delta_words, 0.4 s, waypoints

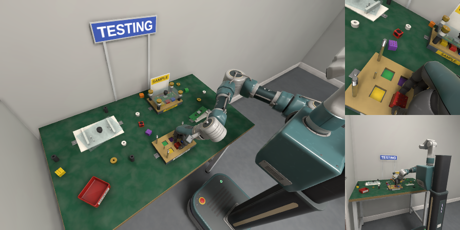R 100 638 384, -15 97 -17, -59 5 81, 10, tips 15 30 124, 15 63 125, 7 46 62, -10 43 56, -22 42 51. Base. Camera 1460, 9 75 66, 99 -12 0

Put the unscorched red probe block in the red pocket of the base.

R left 1 down 4 near 1 tipaway 3 close 10t501516495i502486495m500500500r500500500l500500500 B500500500
